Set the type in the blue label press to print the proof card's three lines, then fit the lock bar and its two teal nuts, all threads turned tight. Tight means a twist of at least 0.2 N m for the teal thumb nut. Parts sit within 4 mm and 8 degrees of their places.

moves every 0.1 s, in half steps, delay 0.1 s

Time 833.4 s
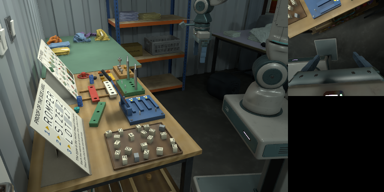C526 R561576505499600499494501600110e623479458

hold
B500500498
B499500492
B497500482
B496500472
B495500463
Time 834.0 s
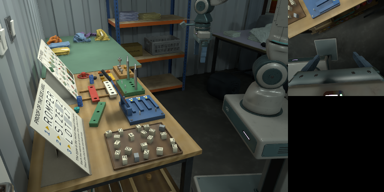C526 R562576507500600499496501600110e624479458

R500500502 B494500456
B492500448
B491500442
B490501435
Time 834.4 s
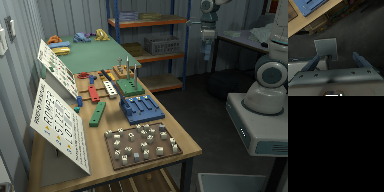C526 R573576517499600499511501599110e627479460

B490501429
R502500500 B489501424
B488501421
B488501417
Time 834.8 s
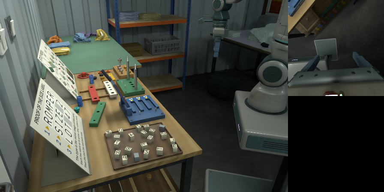C526 R589576527499600500528501596110e631479461

B487501414
B487501413
B487501413
B488501413
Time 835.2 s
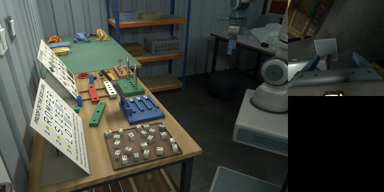C526 R612576535499600500550501586110e638479461

B488501415
B488501418
B488501421
B489501425
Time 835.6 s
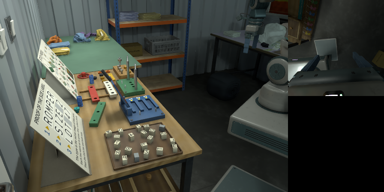C526 R637576538499600500570501572110e644479459

B490501430
B490501437
B491501444
B493501451
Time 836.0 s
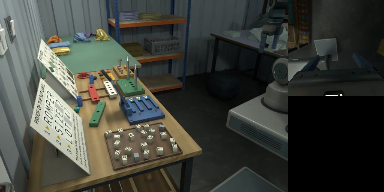C526 R660576534499600500584501554110e650479456

B494501459
R498500502 B495501467
B496500476
B498500485
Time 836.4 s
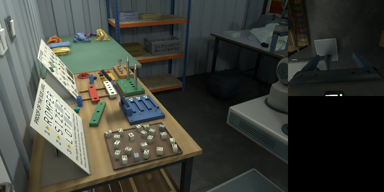C526 R670576531499600500589501545110e651479455

R498500500 B500500493
R498500500 B505500497
B514500496
B525500493
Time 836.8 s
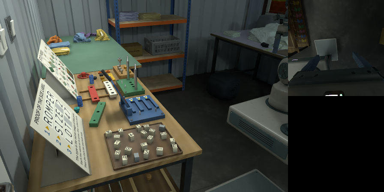C526 R672576531499600500591501542110e651479457

B536500488
B546500484
B555499482
B562499481
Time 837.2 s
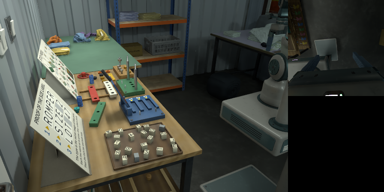C526 R668576545499600500592501540110e644479473

B566499480
B569499480
B570499479
B570499479
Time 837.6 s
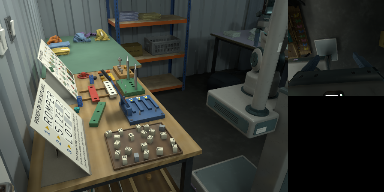C526 R663576570499600500594501535110e634479500

B567499480
B563499481
B556499483
B549499486
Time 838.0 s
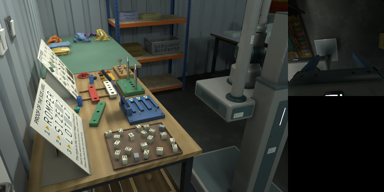C526 R658576595499600500596501530110e627479525

B539499489
B529499492
B518499495
B508499500
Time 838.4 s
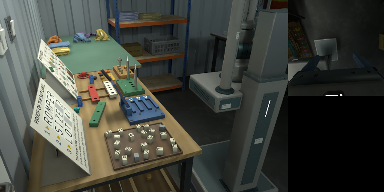C526 R657576607499600500596501527110e624479536

B502499506
B501499512
B503500519
B506500525
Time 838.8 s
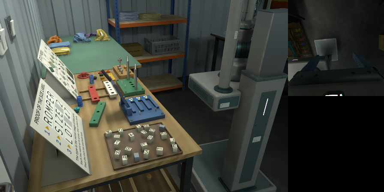C526 R656576609499600500596501527110e623479538

B508500531
B509500537
B510500543
B511500549
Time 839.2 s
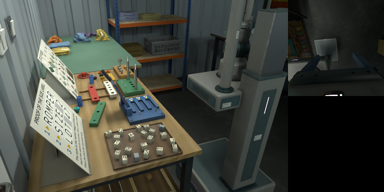C526 R648576615499600500594501535110e621479541

R498500500 B513500554
B514500560
B516500565
B517501570
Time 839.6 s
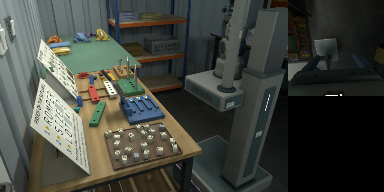C526 R633576622499600500587501549110e618479545

B518501575
B518501579
B519501582
B520501586
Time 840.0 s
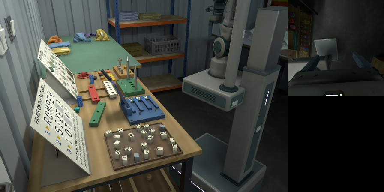C526 R608576629499600500574501568110e610479551

R498500502 B521502589
B521502591
B522502591
B522502591
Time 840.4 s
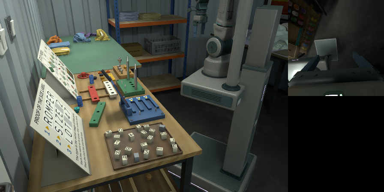C526 R583576630499600500557501582110e603479554

B522502592
B521502592
B521502591
B521502589
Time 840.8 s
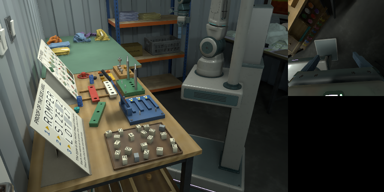C526 R555576625499600500534501594110e593479556

B521502587
B521502585
B520502582
B519502578
